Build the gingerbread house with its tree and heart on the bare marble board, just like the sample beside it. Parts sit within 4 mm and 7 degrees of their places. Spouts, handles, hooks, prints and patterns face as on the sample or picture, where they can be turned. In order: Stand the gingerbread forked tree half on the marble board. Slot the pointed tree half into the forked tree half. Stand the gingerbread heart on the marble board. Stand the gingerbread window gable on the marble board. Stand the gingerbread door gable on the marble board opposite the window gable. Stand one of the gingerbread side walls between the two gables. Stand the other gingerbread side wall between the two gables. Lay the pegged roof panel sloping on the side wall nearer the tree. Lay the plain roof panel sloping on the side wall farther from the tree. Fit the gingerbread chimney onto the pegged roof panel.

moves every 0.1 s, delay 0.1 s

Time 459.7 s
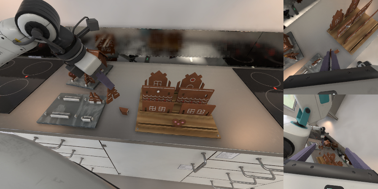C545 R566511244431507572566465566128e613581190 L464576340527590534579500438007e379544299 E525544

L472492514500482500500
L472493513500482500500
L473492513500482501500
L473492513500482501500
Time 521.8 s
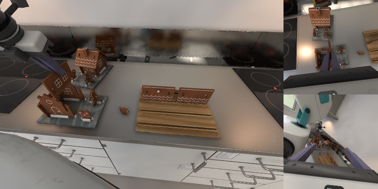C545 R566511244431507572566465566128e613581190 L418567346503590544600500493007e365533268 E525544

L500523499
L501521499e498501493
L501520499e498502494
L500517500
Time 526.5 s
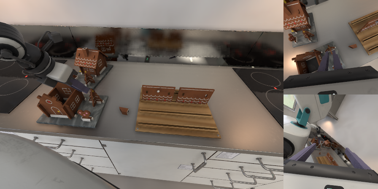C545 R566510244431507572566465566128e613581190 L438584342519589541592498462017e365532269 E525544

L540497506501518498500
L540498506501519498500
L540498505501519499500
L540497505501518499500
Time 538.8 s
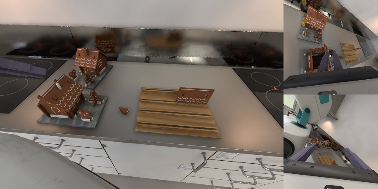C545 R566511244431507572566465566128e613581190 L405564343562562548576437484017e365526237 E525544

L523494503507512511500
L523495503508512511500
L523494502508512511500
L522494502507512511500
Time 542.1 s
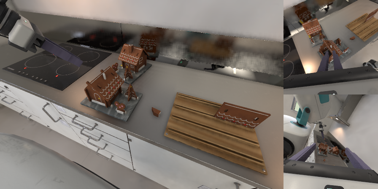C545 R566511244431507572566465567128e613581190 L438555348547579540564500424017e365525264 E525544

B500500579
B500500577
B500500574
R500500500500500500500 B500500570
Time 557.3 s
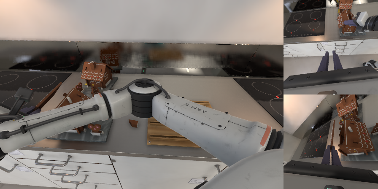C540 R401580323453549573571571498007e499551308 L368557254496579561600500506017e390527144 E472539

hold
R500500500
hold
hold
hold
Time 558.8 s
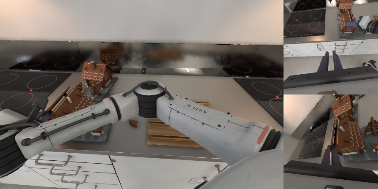C540 R407585323454549574571571497007e502554311 L368557254496579561600500506017e390527144 E472539

hold
hold
R502501500
R503503499
R503503500
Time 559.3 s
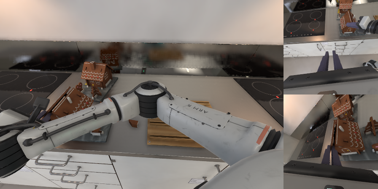C540 R407585323454549574571571497007e503554311 L368557254496579561600500506017e390527144 E472539

R503502500
hold
hold
hold
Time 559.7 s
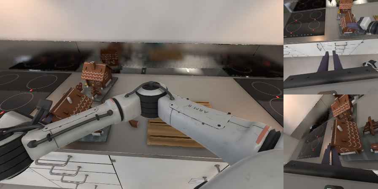C540 R408586323454549574571571497007e504555311 L368557254496579561600500506017e390527144 E472539

R500501500499500500510
hold
hold
hold
hold
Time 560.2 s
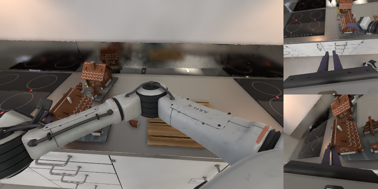C540 R408587323454550574571571496012e504555312 L368557254496579561600500506017e390527144 E472539

hold
R502498498
R504495494
R508490487
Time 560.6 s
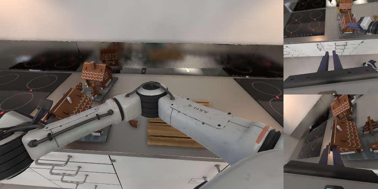C540 R409586322454550574571571496017e504555312 L368557254496579561600500506017e390527144 E472539

R513485478e498493500
R516484478502498500500e501491503
R516486485504495500500
R517490494505491501500
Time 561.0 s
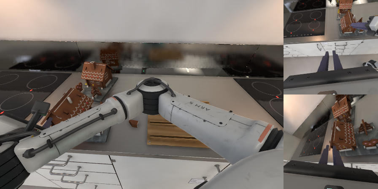C539 R415580314452548573571571500017e504552312 L368557254496579561600500506017e390527144 E472539

R517491501507487501500
R517492504508485501500
R518493504509485502500
R518493504509484502500
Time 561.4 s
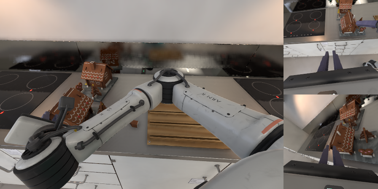C540 R422576314437540567567571521017e516550321 L368557254496579561600500506017e390527144 E472539

R518493504509484502500
R519493504509484502500
R519493503509484501500
R519493503508484501500
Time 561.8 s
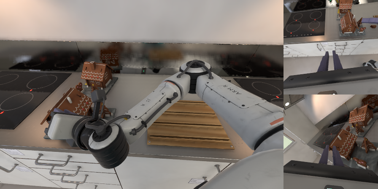C540 R431573316421529554556568546017e537547329 L368557254496579561600500506017e390527144 E472539

R520493503508484502500
R522493503509484502500
R523493502509483501500
R526494502509483501500
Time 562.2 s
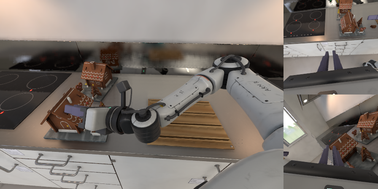C540 R440570317409521536541562567017e562544330 L368557254496579561600500506017e390527144 E472539

R531494503509484500500
R537493503510484499500
R544494503510484498500
R549495503509486497500
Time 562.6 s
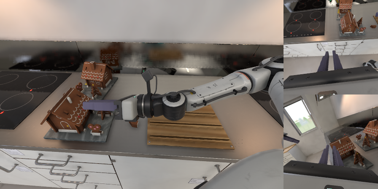C540 R455567319403517516523551583017e590541321 L368557254496579561600500506017e390527144 E472539

R552495504509488496500
R552494504508490496500e544495453
R552494504507492496500
R553498504507494494500
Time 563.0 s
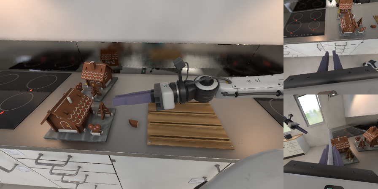C540 R478564320402521502510538592017e613537302 L368557254496579561600500506017e390527144 E472539

R554498505506495494500
R554498506505497493500
R554498505505498493500
R554498505505499493500
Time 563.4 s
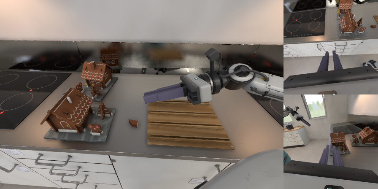C540 R502563322405530499507528596017e625547280 L368557254496579561600500506017e390527144 E472539

R553497505505500493500e505517467
R553497506505501493500
R554497506505502493500
R554498505504502493500
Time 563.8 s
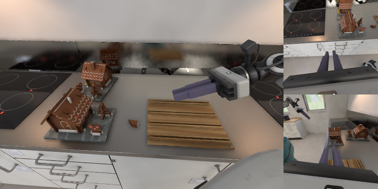C540 R525562324408539502511520597017e628554264 L368557254496579561600500506017e390527144 E472539

R554497505504503493500e500506480
R554497506504504493500e499506484
R555497506504504493500e499503488
R555497506504503493500e500500491
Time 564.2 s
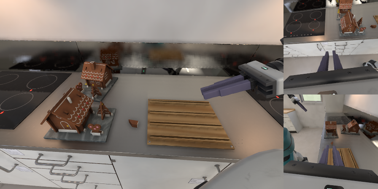C540 R550562326413548510518512598017e628558254 L368557254496579561600500506017e390527144 E472539

R554496506504503493500e500500495
R550496506504504493500
R543497505504503494500
R532498504503502495500
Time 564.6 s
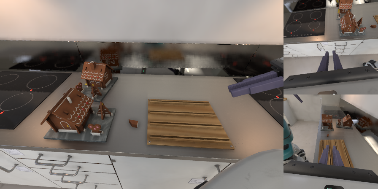C540 R572561328419556517523504597017e628558250 L368557254496579561600500506017e390527144 E472539

R520497504502502497500
R511498503
R506499501500500499500
R503500501500500499500
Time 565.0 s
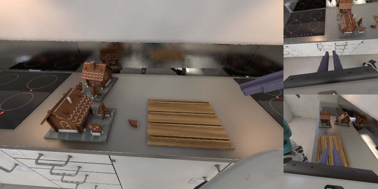C540 R581560329421558520525500597017e628557250 L368557254496579561600500506017e390527144 E472539

R501500501
hold
hold
B500500502
B500500508
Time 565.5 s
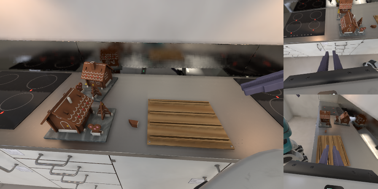C540 R581560330422559520525500597017e628556250 L368557254496579561600500506017e390527144 E472539

B500500517
B500500527
L500500499 B500500536
R499500500 B500500544
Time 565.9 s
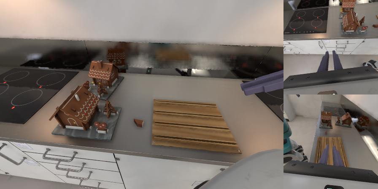C540 R581560330422559520525500597017e629556248 L368557254496579561600500506017e389527146 E472539

B500500551
L499500499 B500500558
B500500565
B500500570
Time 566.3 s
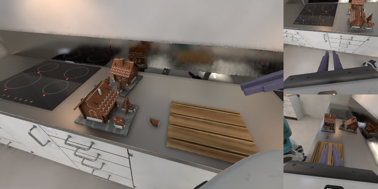C540 R581560330422559520525500597017e629556247 L368557253496579561600500506017e389527147 E472539

R499500501 B500500573
B500500576
B500500579
B500500580
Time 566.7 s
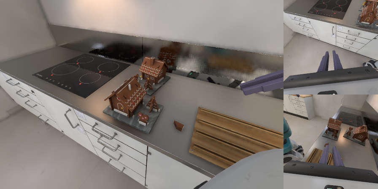C540 R581560330422559520525500597017e629556246 L367557253496579561600500506017e388527147 E472539

B500500580
B500500579
B500500577
B500500573
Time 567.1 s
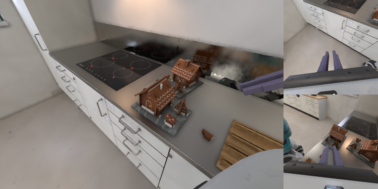C540 R581560330422559520525500597017e629556247 L367557253496579562600500506017e389527147 E472539

B500500569
B500500564
B500500558
R501500499 B500500551
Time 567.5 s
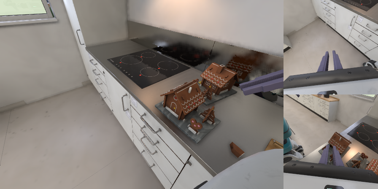C540 R581560330422559520525500597017e629556247 L367557253496579562600500506017e389527146 E472539

B500500543
B500500535
L501500501 B500500527
R501500500 B500500518
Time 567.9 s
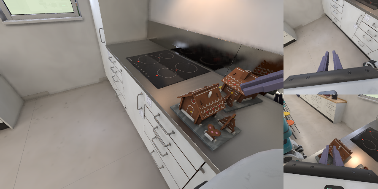C540 R581560330422559520525500597017e629556249 L367557253496579562600500506017e390527145 E472539

L500500501 B500500508
L500500501 B503500501
B511500499
R500500501 B522500500
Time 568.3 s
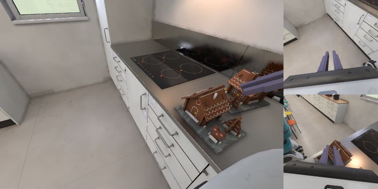C539 R581560330422559521525500597017e628556250 L368557254496579562600500506017e390527144 E472539

B533500501
B542500501
B549500500
B555500500
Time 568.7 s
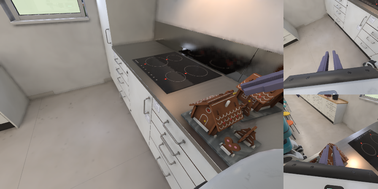C539 R581560330422559521525500597017e629556248 L368557254496579561600500506017e391527142 E472539

B561500501
B564500501
B566500501
B566500501
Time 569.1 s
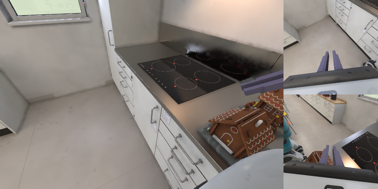C540 R581560330422559520525500597017e630556247 L368557254496579561600500506017e392527141 E472539

B564500500
B561500500
B557500501
B550500501
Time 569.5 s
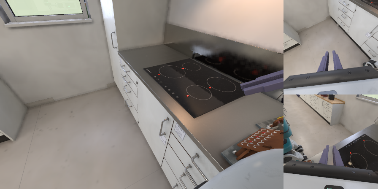C540 R581560330422559520525500597017e630556247 L368557254496579561600500506017e392527141 E472539

B542500500
B534500500
B525500500
B514500500
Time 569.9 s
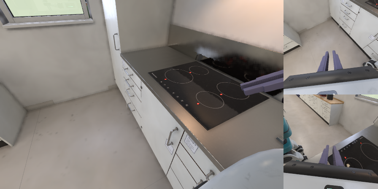C540 R581560330422559520525500597017e629556248 L368557254496579561600500506017e391527143 E472540

hold
B500500494
B499500485
B500500475
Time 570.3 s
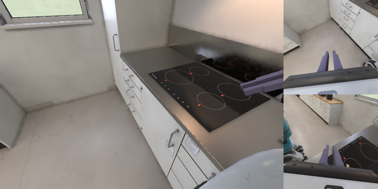C539 R581560330422559520525500597017e628556251 L368557254496579561600500506017e390527144 E472539

R500500500 B501500467
R501500499 L501500501 B501500459
B500500451
B500500443
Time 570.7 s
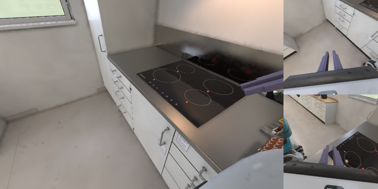C540 R581560329422559520525500597017e627556252 L368557254496579561600500506017e391527142 E472539

R501500499 L500500500 B500500437
B500500432
L500500501 B500500427
B500500424
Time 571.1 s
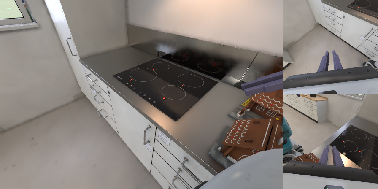C540 R582560329422559521525500597017e627556253 L368557254496579561600500506017e392527141 E472539

B500500422
B500500421
B500500420
B500500421
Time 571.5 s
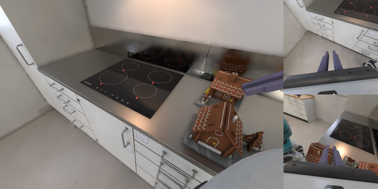C540 R582560329422559521525500597017e627556253 L368557254496579561600500506017e392527141 E472539

B500500423
R500500500 B500500427
B500500431
B500500436
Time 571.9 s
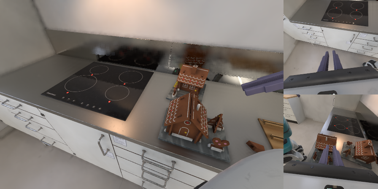C540 R582560329422559521526500597017e627556253 L368557254496579561600500506017e391527142 E472539

B500500442
B500500449
L500500499 B500500456
R499500501 B500500465
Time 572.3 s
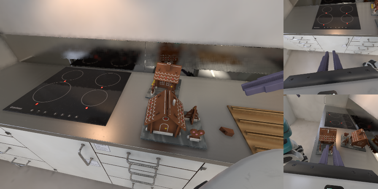C540 R582560329422559521526500597017e627556252 L368557254496579561600500506017e391527143 E472539

B500500474
L499500499 B500500482
R499500500 B500500491
hold
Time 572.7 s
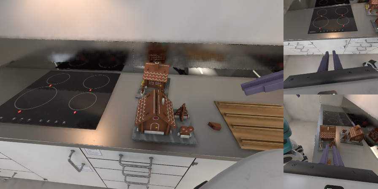C540 R581560329422559521525500597017e628556250 L368557254496579561600500506017e390527144 E472539

hold
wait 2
E499500
E487501
E462504
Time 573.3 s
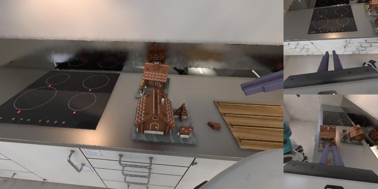C540 R581560330422559520525500597017e628556250 L368557254496579561600500506017e390527144 E472539

E431507
E409509
E406509
E424508
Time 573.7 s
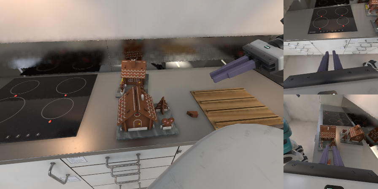C541 R555560347419559501502500600017e619556281 L366556222482579559596500529017e414526121 E458541

hold
hold
hold
hold
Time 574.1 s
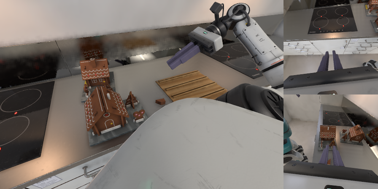C542 R523559358421559481476500597017e602555311 L372556189467579552585500553017e444526104 E444542

hold
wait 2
R500505503500500500521
R499512508
R499523514500501500500
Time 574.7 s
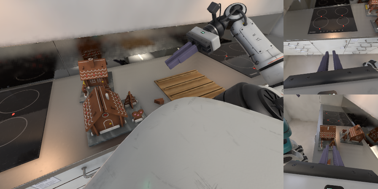C542 R522560359422559480475500597017e602555311 L372556189467579552585500553017e445526104 E443542

R499533519
R501541518500502500500e498507500
R504546514e499510496
R510547504501502500500e503512487
